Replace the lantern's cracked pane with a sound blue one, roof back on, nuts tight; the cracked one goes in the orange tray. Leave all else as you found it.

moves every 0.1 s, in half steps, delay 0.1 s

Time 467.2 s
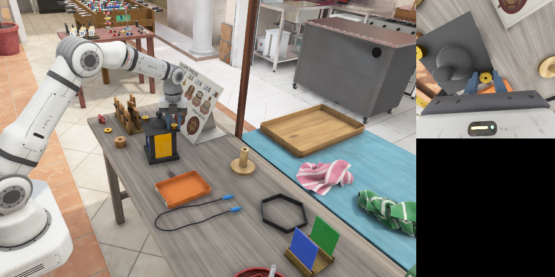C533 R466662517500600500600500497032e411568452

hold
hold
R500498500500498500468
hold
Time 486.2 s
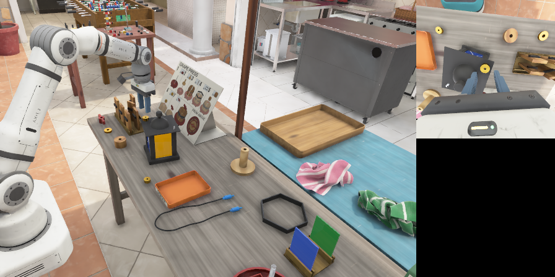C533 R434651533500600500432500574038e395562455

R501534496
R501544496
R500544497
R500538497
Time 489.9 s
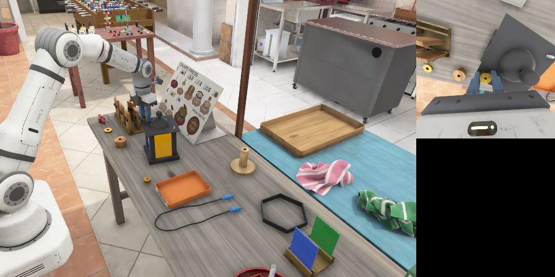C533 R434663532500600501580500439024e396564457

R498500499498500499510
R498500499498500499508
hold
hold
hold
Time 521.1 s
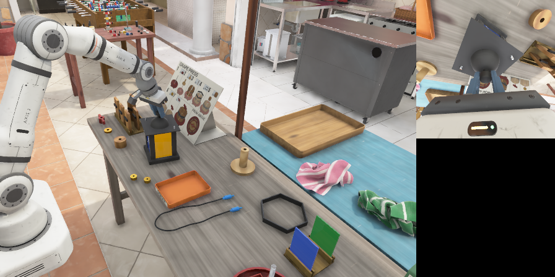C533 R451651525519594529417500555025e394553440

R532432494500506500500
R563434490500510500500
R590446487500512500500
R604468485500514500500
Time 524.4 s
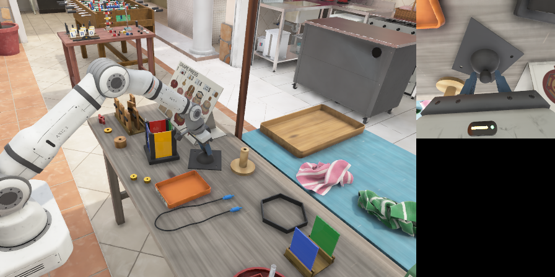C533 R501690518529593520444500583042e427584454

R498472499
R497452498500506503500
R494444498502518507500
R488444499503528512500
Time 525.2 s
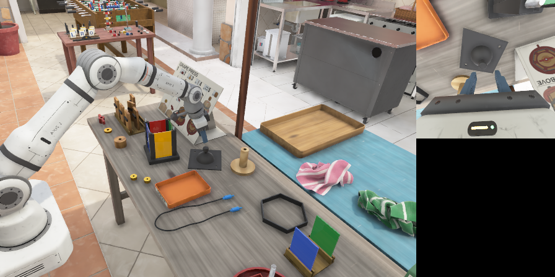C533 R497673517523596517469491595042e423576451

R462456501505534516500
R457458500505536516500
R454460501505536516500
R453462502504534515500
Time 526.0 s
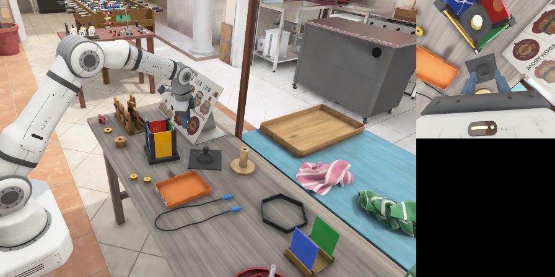C533 R478656518508598516523482596042e414566447

R445474504505534516500
R446474502506534515500
R443478502505534516500
R442480504505534516500
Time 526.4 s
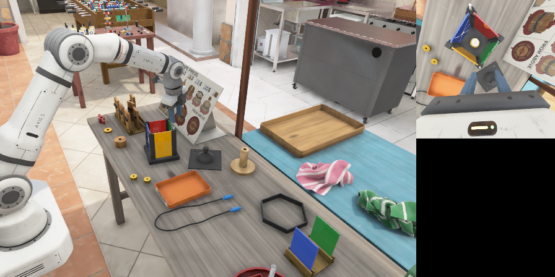C533 R467651519502598519548483586042e408561444

R442482504505534516500
R442486501505536516500
R440488503505536516500
R441494506505534516500
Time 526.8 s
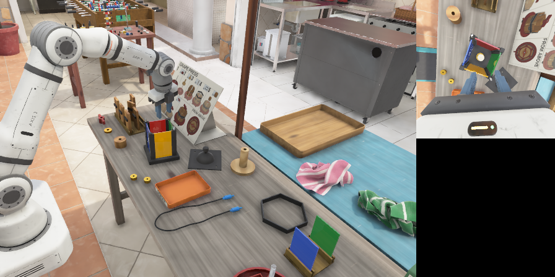C533 R454648520495597523570487570042e403557441

R441500506505534516500
R445510504505534516500
R449522504505534516500
R460532503505532514500
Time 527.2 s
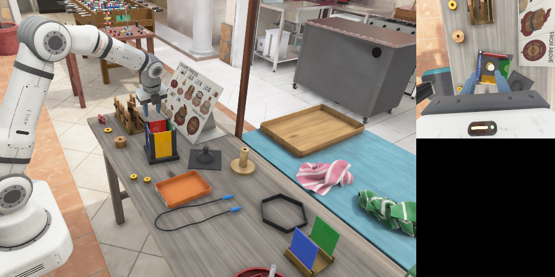C533 R442649521490595528586494550042e397553438

R476538502504526511500
R489534502503518510500
R497520500
R500506500
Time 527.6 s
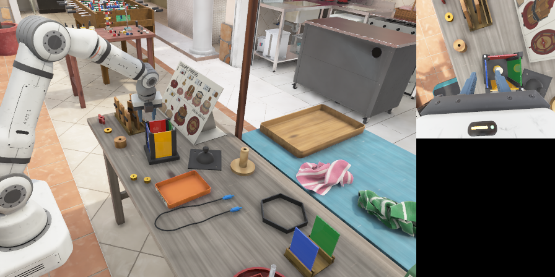C533 R438656521488594532594500534042e397553438

hold
hold
R500520500500500500478
R500540500
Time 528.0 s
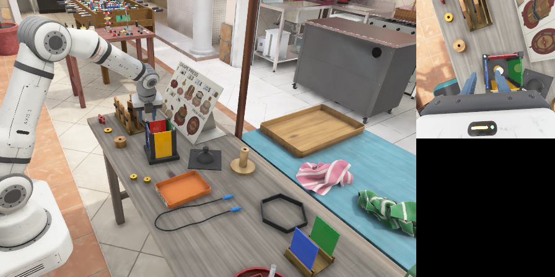C533 R438656521488594533594500534042e397553439

R500556500502500501500
R502558501503500500500
R500550500
R499536502
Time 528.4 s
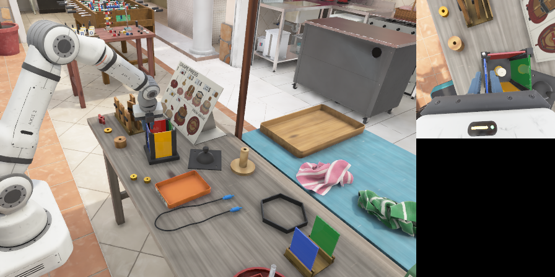C533 R438668521488593533594500534020e400556442

R500518500
hold
hold
hold
R500498500500500500480
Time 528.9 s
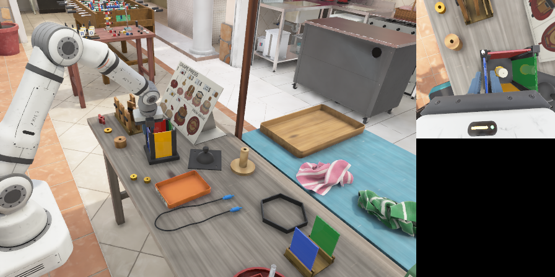C533 R438671521488593534594500534020e401558444

hold
hold
hold
hold
hold
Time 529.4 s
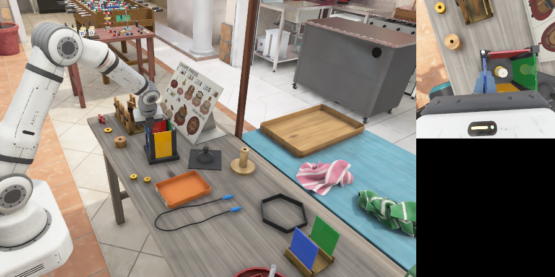C533 R438671521488593534594500534004e401558444

R500496500
R500476500
R500450500
R498426499
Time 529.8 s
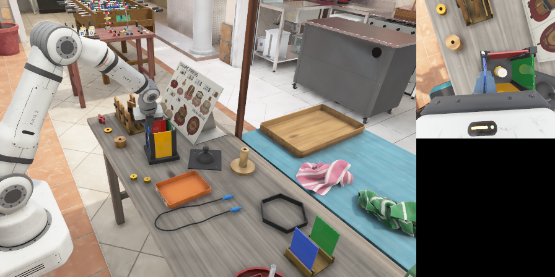C533 R438668522488593534594500534004e401557444

R498412499
R501408498
R501408498
R501408498
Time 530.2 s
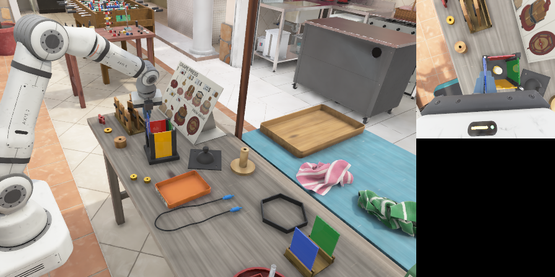C533 R438650521488593534594500534004e396552437

R501410498
R505420494498500503500
R512436484497498508500
R528462463493496512500
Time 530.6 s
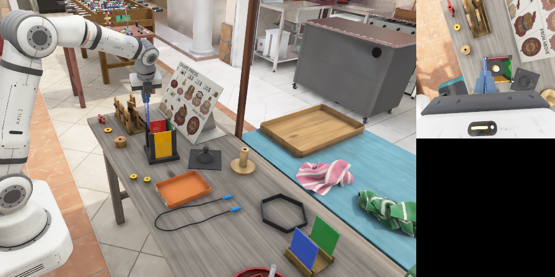C533 R439632520486594533594502534004e392549432

R543486440492494517500
R555510424490494520500
R560524417489494522500
R561534416488494523500
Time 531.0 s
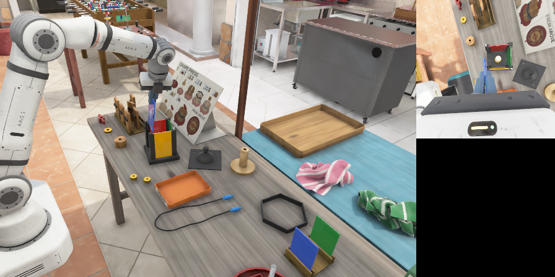C533 R448631507474593527591515538004e398550430

R561540416489492522500
R557546418489492522500
R554550421486492522500
R555556424486494522500
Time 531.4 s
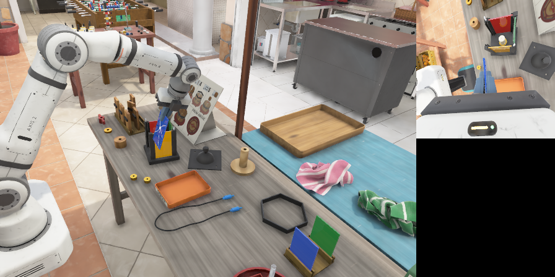C533 R460639490457589518585533541004e411556430

R554560425489494522500
R550566427489492522500
R546570432489492522500
R539576444489492522500
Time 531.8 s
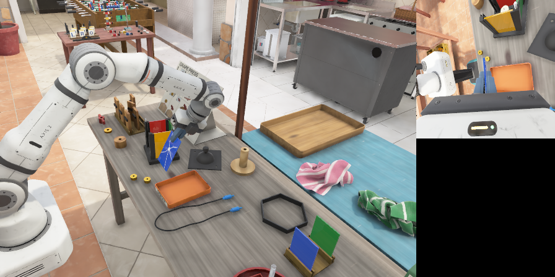C533 R471652474443582508576549542004e427567430

R530576453488494519500
R517564470491496516500
R506546485494496511500
R502524494
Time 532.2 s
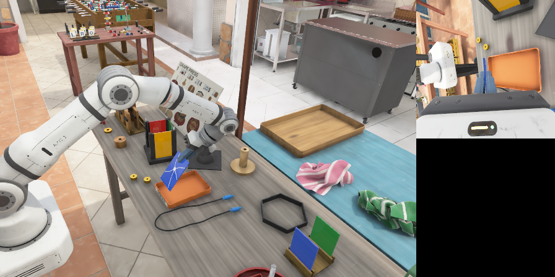C533 R476667466432574500567562541004e440581431

hold
R500500500
hold
R499502502499500502500
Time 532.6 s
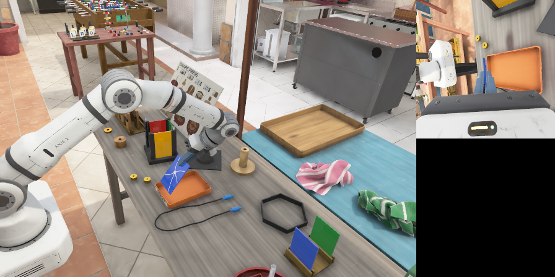C533 R477669466432573499566562541004e442584432

R505512504495500506500
R511526508492500511500
R516542512492500514500
R512550511492502514500
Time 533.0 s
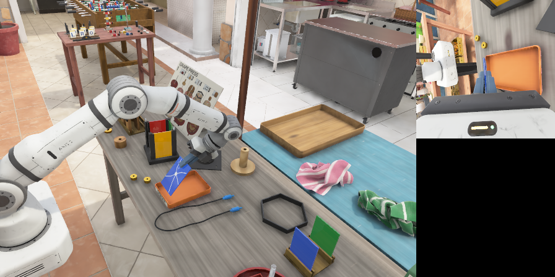C533 R478673467428569496563568539004e445589434

R506544505
R502534501498500503500
R500516500
hold
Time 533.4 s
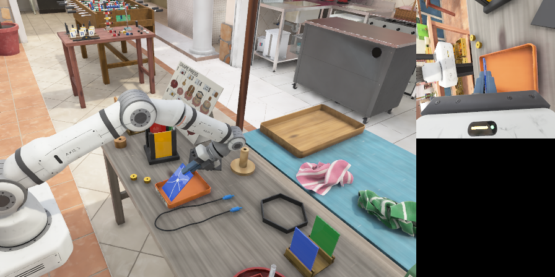C533 R479681468424565494559572536004e449600436

R500500500
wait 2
R500502500
R500508500
R500512500
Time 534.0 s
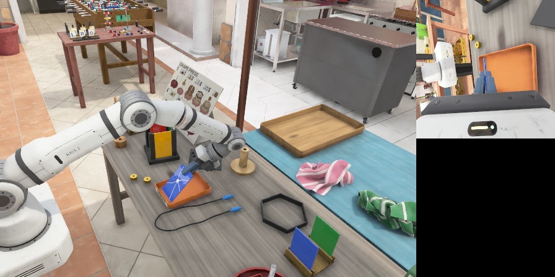C533 R480682468424565494559572536004e450601436

R500500500
hold
R498496499
hold
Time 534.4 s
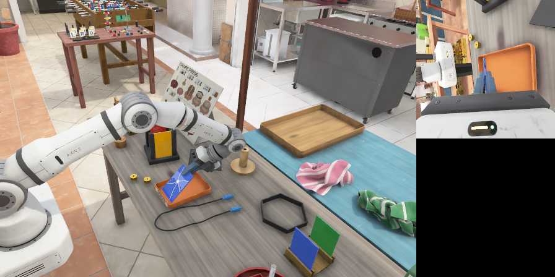C533 R480683468424565494559572536004e450601437

hold
hold
R500500500500500500540
R500500500500500500540
R500500500500500500540
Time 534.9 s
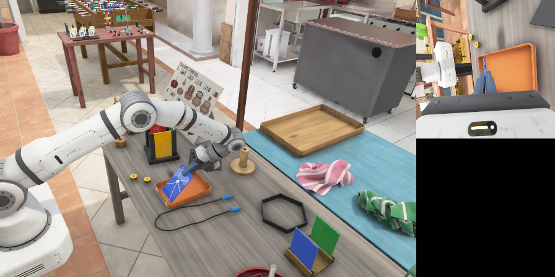C533 R479683468424565494559572536004e450601436

R500498500500500500540
R498498499500500500540
R498500499500500500540
R500500500500500500540
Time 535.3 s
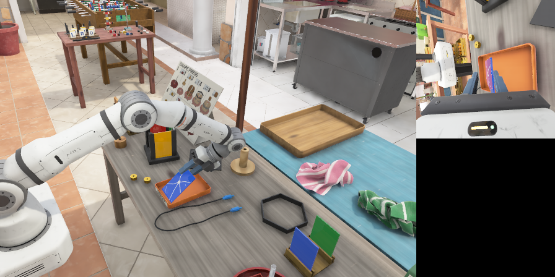C533 R479682468424565494559572536039e450601436

R500500500500500500540
R500498500500500500540
R500498500500500500540
R500498500500500500536
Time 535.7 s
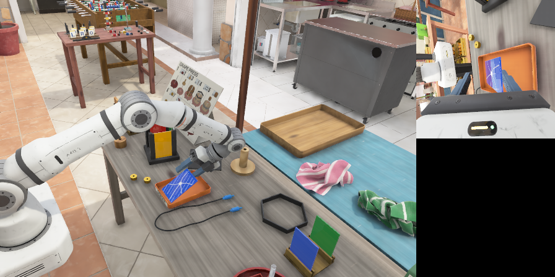C533 R479683468424565494559572536075e450601436

hold
hold
hold
hold
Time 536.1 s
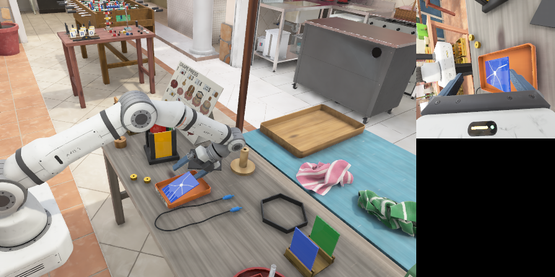C533 R479682468424565494559572536110e450601437

R500506500
R502514501
R506518502
R509518504
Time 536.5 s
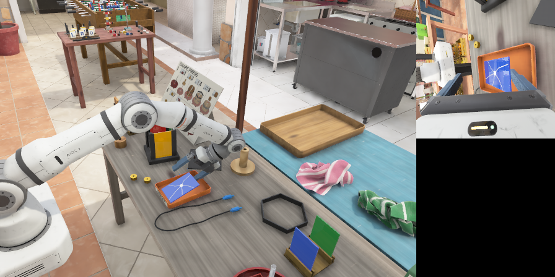C533 R480684468424565494559572536110e450602437

R512510507
R514500511
R519488512502500497500
R520480513506500492500
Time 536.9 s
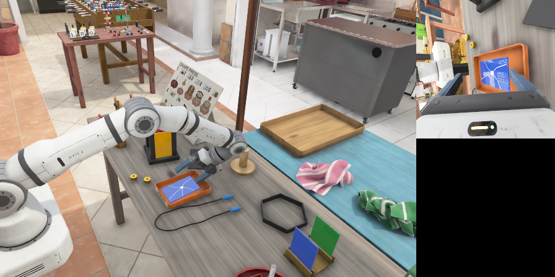C533 R482686470424565494559572536110e452606438

R522474514508500486500
R524472515509500484500
R517478510507500488500
R509490504
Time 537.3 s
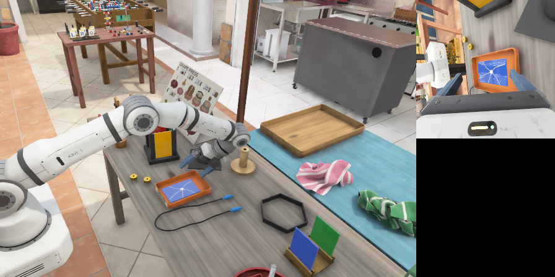C533 R487681473430571498565565540110e451604437

hold
hold
R498496499500500500460
R504476495499498494460
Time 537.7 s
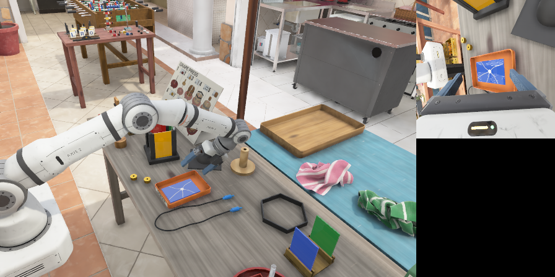C533 R488680473432573499566563540110e450603437

R511454488497496490460
R526434472495496484460
R544426455494494478460
R557428440492492474460
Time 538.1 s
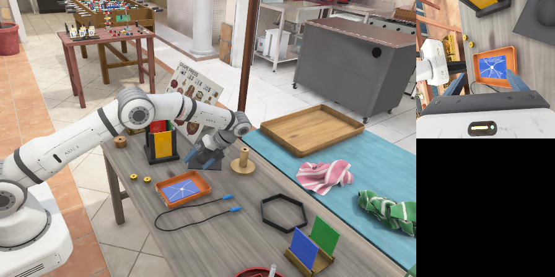C533 R491672471437577496570559541089e448597436

R564438431491492476460
R569448424491492476465
R574456421491492476500
R574462421492492474500
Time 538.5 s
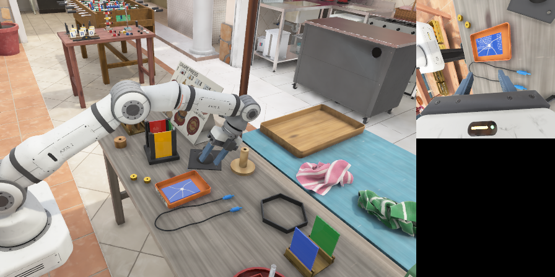C533 R504659456452587488577548541053e447590430

R576470419491492476500
R578472416491492476500
R580478417491492476500
R580482417492492474500
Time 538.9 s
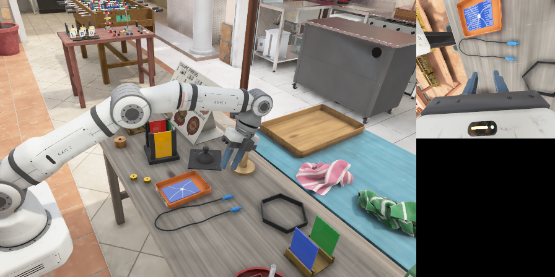C533 R520652439469593480582537543036e449590423

R579484414492492474500
R579488414491492476500
R581492416491492476500
R582498417492492474500
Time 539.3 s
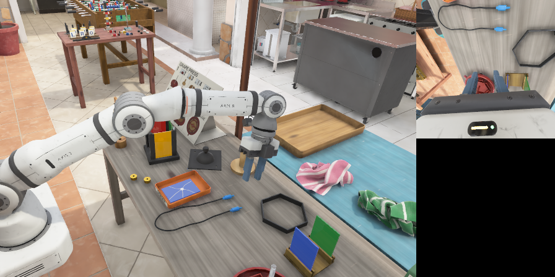C533 R536648421487596473585524546036e453594417

R581502416492492474500
R581510416492492474500
R580520420491490476500
R571532428492492477500
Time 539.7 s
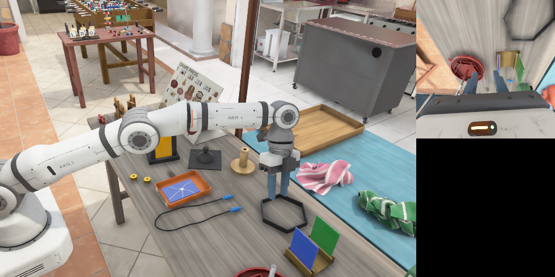C533 R553649404506594468586511550036e458602410

R560544440494494478500
R538548463495494484500
R518544483496496489500
R506526499
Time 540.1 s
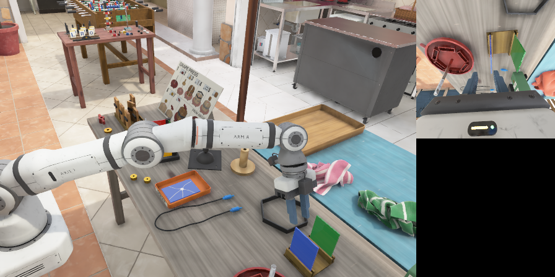C533 R565657391521591464584502554036e460606405

hold
hold
hold
hold
hold
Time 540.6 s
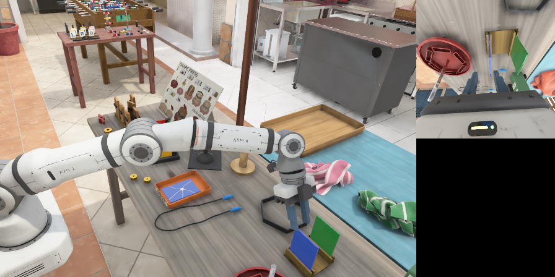C533 R566660390524590463584500554036e460605405

R512516497501500498486
R525534494502502497500
R528554489504502495500
R524560488504502495500
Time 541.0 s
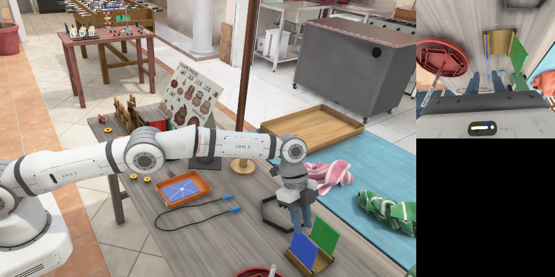C533 R569665390525590464585498553023e462611404

R514548488
R510536490
R504518495
hold
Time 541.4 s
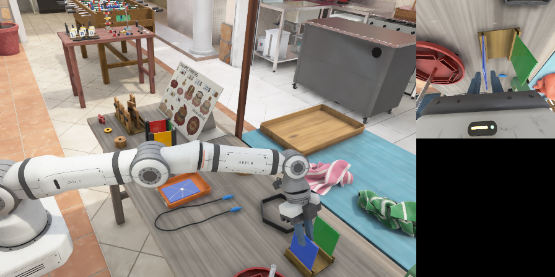C533 R572674387526590465585496553022e464621403

hold
hold
R500500500500500500478
hold
hold
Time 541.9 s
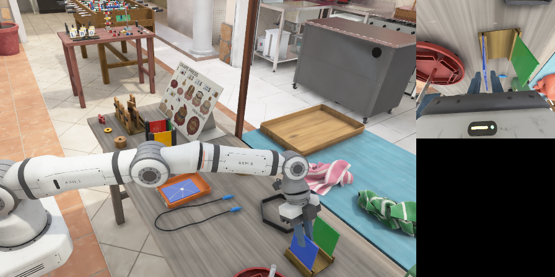C533 R572675387526590465585496553022e464621403

hold
hold
hold
R500496500
R498478503
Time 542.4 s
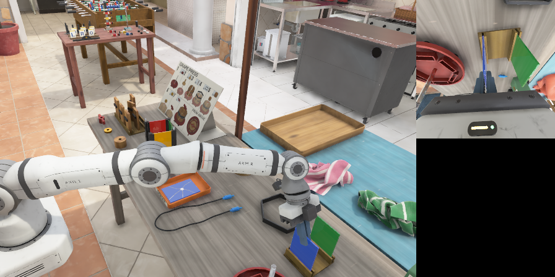C533 R572675387526590465585496553004e464621403

R492456507
R489432512500494500500
R489422514500486500500
R487414518500474500500
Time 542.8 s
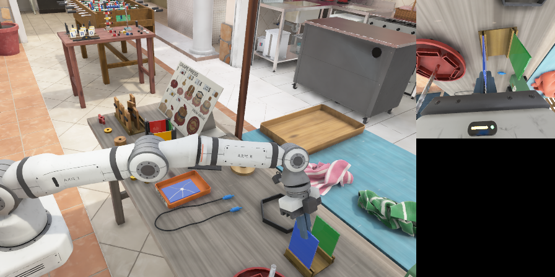C533 R571667389526590465584496554004e463615403

R479410524500466500500
R469412534498462499500
R459420544500460500500
R453430552500460500500
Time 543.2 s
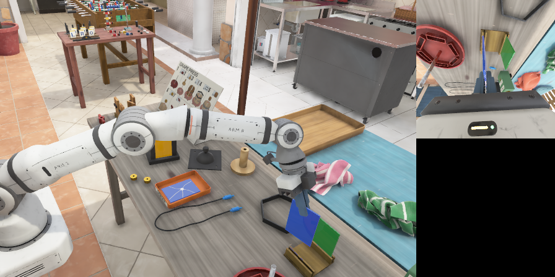C533 R567649394534590472570496571004e454593404

R448434556500460500500
R444442558500460500500
R442448561500460500500
R439452564500462500500
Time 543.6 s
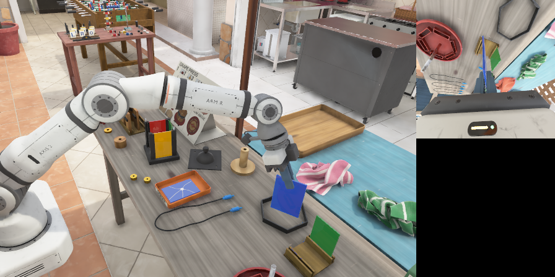C533 R556635405541589482546496589004e440573406

R438456566499462502500
R436460565499460502500
R435464566500460500500
R434466568500460500500
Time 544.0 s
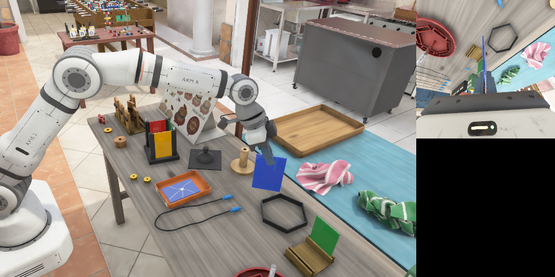C533 R544626419545589494519497598004e427561408

R433468570500460500500
R433472570500462500500
R430474570500462500500
R429476572499460502500
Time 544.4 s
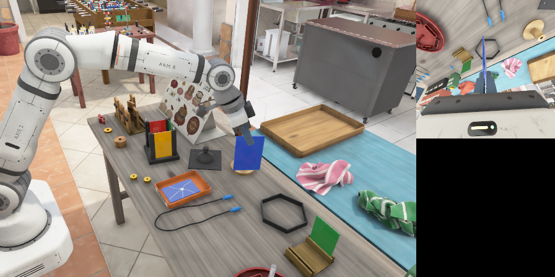C533 R530620434545589507490497600004e414552409

R430478570499460502500
R430480570500460500500
R434482565500464500500
R456490542502476501500
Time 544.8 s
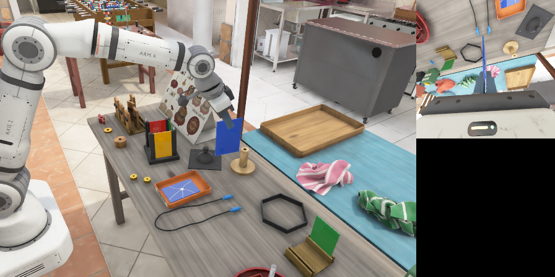C533 R515615449542589519462498593004e403547410

hold
hold
R501498498
hold
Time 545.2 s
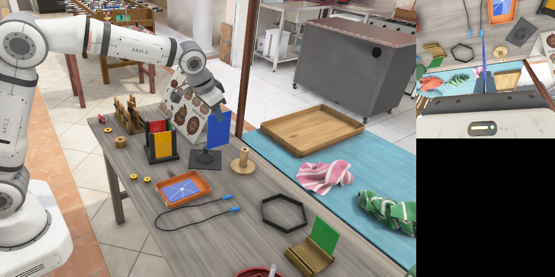C533 R510614454539589524453497588004e400546410

hold
R471494528498484499500
R441488558498468499500
R423486572500462500500
